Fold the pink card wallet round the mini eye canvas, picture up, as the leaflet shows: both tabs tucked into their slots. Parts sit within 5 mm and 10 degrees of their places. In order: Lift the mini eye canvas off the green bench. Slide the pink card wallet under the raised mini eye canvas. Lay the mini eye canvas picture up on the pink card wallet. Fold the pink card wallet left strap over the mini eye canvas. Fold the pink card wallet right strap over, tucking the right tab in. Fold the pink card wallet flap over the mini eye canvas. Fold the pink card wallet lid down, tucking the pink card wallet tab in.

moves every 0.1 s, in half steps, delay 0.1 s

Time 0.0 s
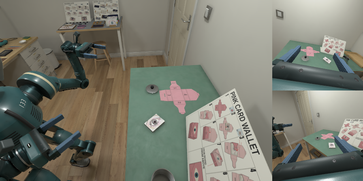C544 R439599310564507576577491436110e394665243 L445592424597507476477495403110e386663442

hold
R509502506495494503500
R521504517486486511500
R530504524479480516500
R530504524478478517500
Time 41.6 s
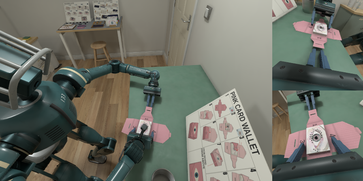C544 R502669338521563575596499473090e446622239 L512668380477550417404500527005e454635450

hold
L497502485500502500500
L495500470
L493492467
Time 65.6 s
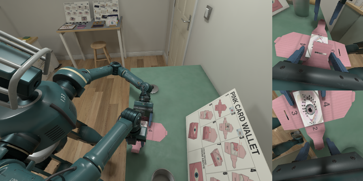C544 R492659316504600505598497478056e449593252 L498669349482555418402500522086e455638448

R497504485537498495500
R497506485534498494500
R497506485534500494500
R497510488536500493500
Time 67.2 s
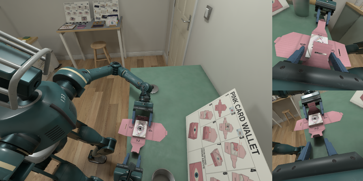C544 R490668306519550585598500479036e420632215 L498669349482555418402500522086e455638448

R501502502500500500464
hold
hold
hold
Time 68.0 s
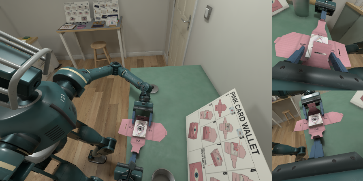C544 R491668309518550584598500479000e422632216 L498669349482554418402500522086e455638448

R506484524
R506484524494500502500
R507492526488500503500
R512504526482504505500
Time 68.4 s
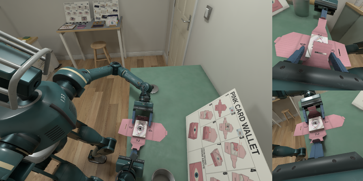C544 R492665315518554582598500479000e427628219 L498669349482554418402500522086e455638448

R515514519476508506500e541446526
R516514514471510507500e540440529
R513510509469510508500e536442529
R508504505476512511500e525452524
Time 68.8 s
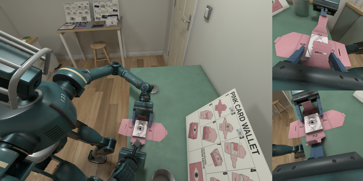C544 R495668318519570569596500473000e435617225 L498669349482554418402500522086e455638448

R505496504483512511500e517456520
R500492504488514510500
R502490506488514510500
R502490506488514510500
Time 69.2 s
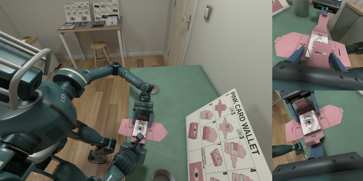C544 R495666319520579559593504463000e439608229 L498669349482554418402500522086e455638448

R501492509488514510500
R502492511488514510500
R502492511488512510500
R502492511488512510500
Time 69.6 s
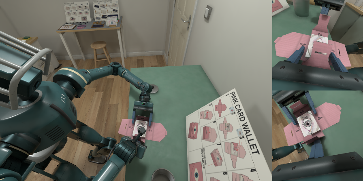C544 R495664321519585549588507454000e442601235 L498669349482554418402500522086e455638448

R501492513488514510500
R501494513488514510500
R501494513489514512500
R501496513489514512500
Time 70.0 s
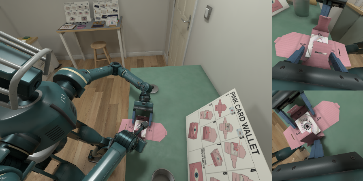C544 R495662324517590540582509444000e445596242 L498669349482554418402500522086e455638448

R503498512488512510500
R503500515488512510500
R503500515489514509500
R503500515489514509500
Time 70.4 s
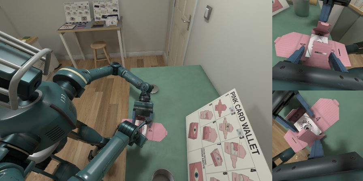C544 R495661327513595529575510434000e448593250 L498669349482554418402500522086e455638448

R503502512488514510500
R503504512488514510500
R503506515488514510500
R501506513488514510500
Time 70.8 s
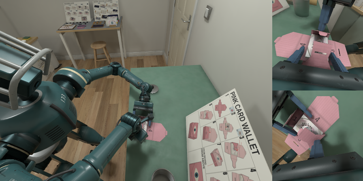C544 R496662330509597521568509427000e451591258 L498669349482554418402500522086e455638448

R503508512488512510500
R503510512488512510500
R502510511489512509500
R501508502492508505500
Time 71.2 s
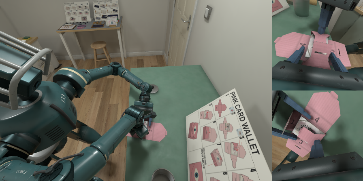C544 R496663332503599511560507420000e453591267 L498669349482554418402500522086e455638448

R499508491497504502500
R497508485
R497510485
hold
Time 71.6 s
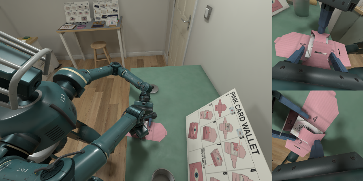C544 R495663330502599510558507419000e452590266 L498669349482554418402500522086e455638448

hold
hold
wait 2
L500508500503500498504
R500508500 L500500504
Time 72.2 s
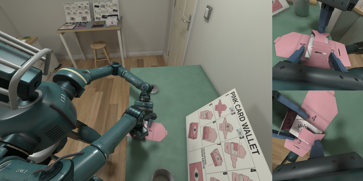C544 R495663330502599510558507419000e452590265 L498669349482554418402500522086e455638448

R499504498 L504498521506498498500
R498498497 L510496541509498496500
R497494495506498498500 L513498553512500497500
R497490492511498498500 L514500558512500497500
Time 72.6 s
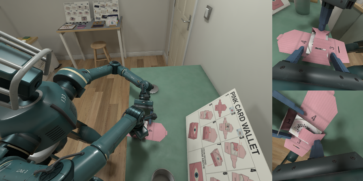C544 R495663330502599510558507419000e452590264 L499669355483559421402500521090e453635450

R498492489511498498500 L510500548508500497500
R498494489511500498500 L507500536506500498500
R498496494 L505502518
hold
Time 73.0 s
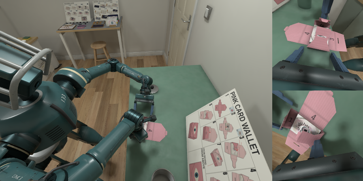C544 R495661327504598518559512420000e450590258 L501669365484564425402500521090e451633453

L500502500
L500502500500500500466
hold
hold
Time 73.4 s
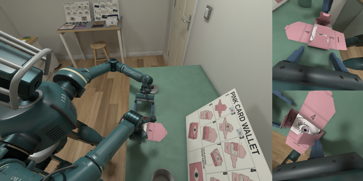C544 R495661327504598518559512420000e450590258 L501669365484564425402500521080e451633453

hold
hold
hold
L499500498
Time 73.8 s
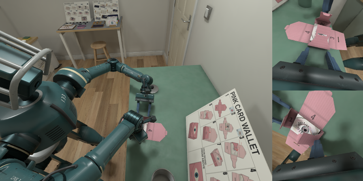C544 R495661327504598518559512420000e450590258 L501669365484564425402500521056e451633453

L496500491
L496500483
L496498483
L497496488
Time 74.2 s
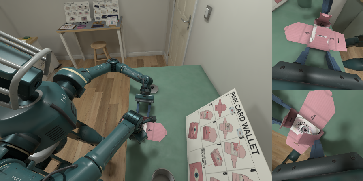C544 R495661327504598518559512420000e450590258 L501669362484564425402500521056e452634452

L498496489
L498496489
L499496491
L500498493
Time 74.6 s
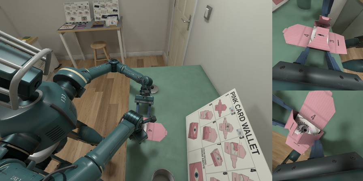C544 R495661327504598518559512420000e450590258 L500668360484564425402500521056e453634451

L500500496
hold
hold
L500500500
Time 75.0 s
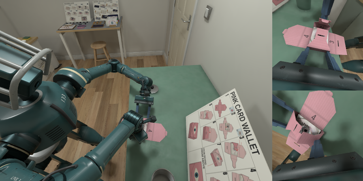C544 R495661327504598518559512420000e450590258 L500668359484564425402500521056e453634451

hold
hold
R499504503
R499506506497500499500
R500508507494500502500
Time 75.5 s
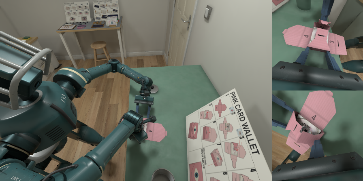C544 R494662328504598517559512420000e451590259 L500668359484564425402500521056e453634451

R502508506494500502500
R500508504494500502500 L499500498
R501508502494500502500 L498500497502500499500
R501508502496500500500
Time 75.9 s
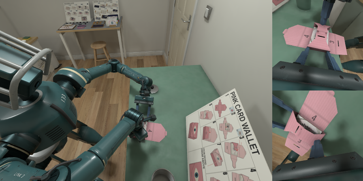C544 R495663329503599513559509420000e452590262 L500668359484564425402500521056e453634451

R501510502
L501500497
hold
hold
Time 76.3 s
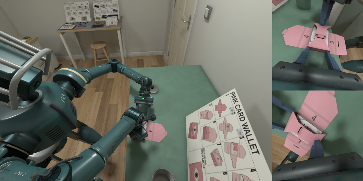C544 R495663329503599512559508420000e452590263 L500668359484564425402501521056e453634451

hold
hold
R501506502497500502500
R500506504492500503500
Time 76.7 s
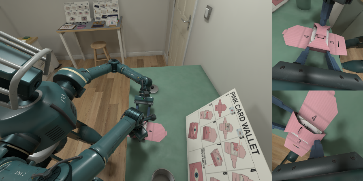C544 R495663329502599511559508419000e452590264 L500668359484564425402501521056e453634451

R500506504489500502500
R500506504489500502500
R500506504492500503500
R500506504494500502500
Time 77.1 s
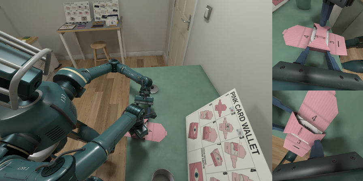C544 R495663330501600504559503419000e453590269 L500668359484564425402501521056e453634451

R500506504492500503500
R500506504492500503500
R500506504494500502500
R500506504496500500500
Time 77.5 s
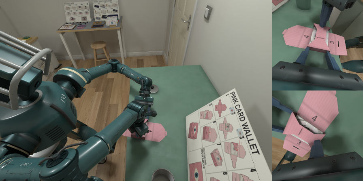C544 R495663331500600499558499419000e453590272 L500668359484564425402501521056e453634451

hold
R501506502
R501506502500500500500
hold
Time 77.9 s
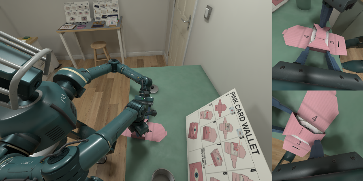C544 R495663331499600498558498419000e453590273 L500668359484564425402501521056e453634451

hold
R488492500507492496500 L502500506501500502460
R477480501513484491500 L502496511501500502460
R466484498519480485500 L504480509502500499460
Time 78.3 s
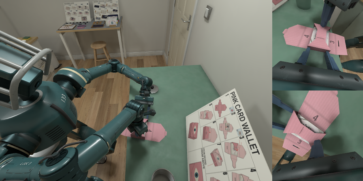C544 R493662331502600502563500422000e452588269 L500668360484565425402500521041e453634451

R458498498522476483500 L508466502503500498460
R456506498524474485500e478488433 L511462488508500497500
R456506498524474485500e478494436 L513466472513500499500
R454506499522474483500 L515478452515500497500
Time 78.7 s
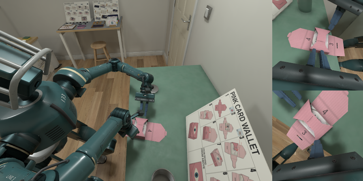C544 R484662331513597520576503435000e447585255 L502660358485569429402500521005e457631448

R452506500524474482500 L514490434517500496500
R455504500525474484500 L510498427517500489500
R454506499525472484500 L502504430514500481500
R455510500524474485500 L500512455507500486500
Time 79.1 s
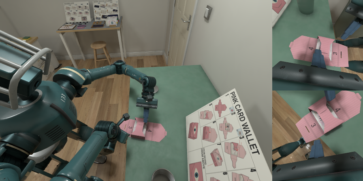C544 R472663331520588542589502455000e442588241 L504660342491578439403506522000e467630438

R458514501524474485500 L499522484
R468522502526474488500 L500530500
R477526501527476490500 L501532502
R488520500517486494500 L500528500e496502505
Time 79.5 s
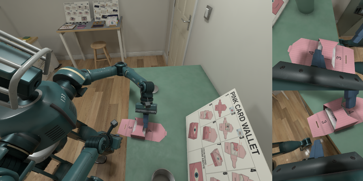C544 R466668331518577561596500471000e438598230 L504666341492579439403507521000e467632437

L500520500e499496503
Le500500500
L501508502
hold
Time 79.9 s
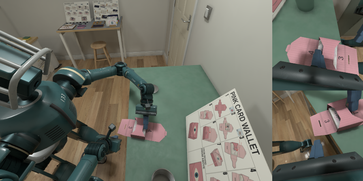C544 R466668331518577562596500472000e437600229 L504667341492578438403507521000e467632437

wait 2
R504530509500498500500e515512512 L501512502
R507556522e530528528 L501514502
R508546535e534528535
R510516541e530514535
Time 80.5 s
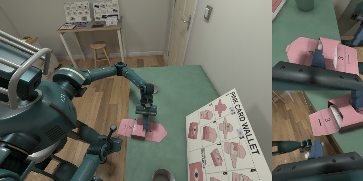C544 R467675334517577562596500473000e442604234 L504667341492578438403507521000e467632437

R510476527e514486525
R508448509e495468503
R518436498500504500500e487460494 L498514501
R528438496500506500500e487466494
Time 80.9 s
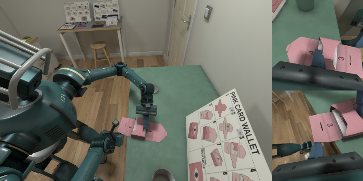C544 R468669338518577561596500472000e443599237 L504667341492578438403507521000e467632437

R544446495500512500500e491472501 L498514501503500501500
R555456493500518500500
R556468495500522500500
R552478495500524500500
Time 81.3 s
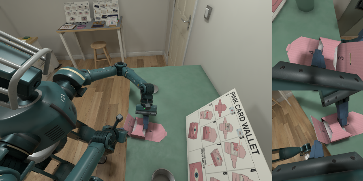C544 R478658337524577559593500462000e442594237 L504667341493578438403508521000e467632437

R541490497500526500500
R528500496500528500500
R519508497500528500500
R517510496499528498500
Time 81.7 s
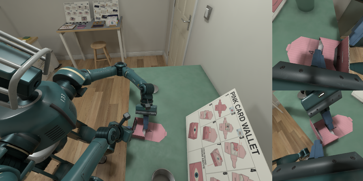C544 R485656337535577554584501445000e442590241 L504667341493578438403508521000e467632437

R516512495500528500500
R514512496500528500500e509498513
R513514494500528500500e511502517
R510514493500524500500
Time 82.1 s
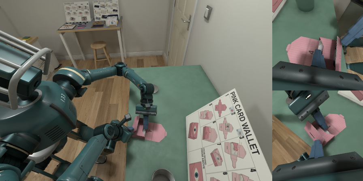C544 R489658336547576545569500428000e444590244 L504667341493578438403508521000e467632437

R508514495498518501500
R507514496498512501500
R505512497
R505512497
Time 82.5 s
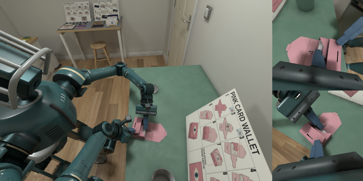C544 R490660335551576540562500421000e446592245 L504667341493578438403508521000e467632437

R503514498
R504514500
R502514499
hold
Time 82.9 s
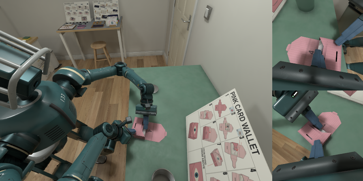C544 R490661335551576540562500422000e446593245 L504667341493578438403508521000e467632437

R502514499
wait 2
L514494496
L532478491
L560476483498502501500
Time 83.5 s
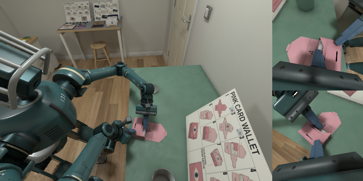C544 R490661335551576540562500422000e446593245 L506665341492579439403507521000e469632435

L581488478
L592498474498502504500
L594500473
L589506476498502501500
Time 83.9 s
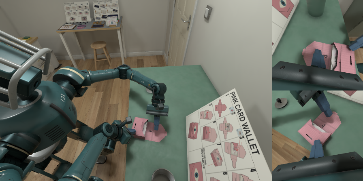C544 R490661335551576540562500422000e446593245 L523663336490577438403505523000e477631420

L577512479498502501500
L549528487
L522540493
L507534500
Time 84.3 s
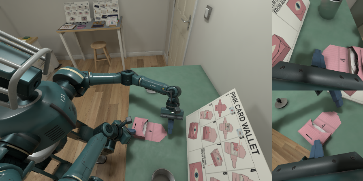C544 R490661335551576540562500422000e446593245 L536668332488577437403505524000e480631408

L503520501
hold
L500504500
hold
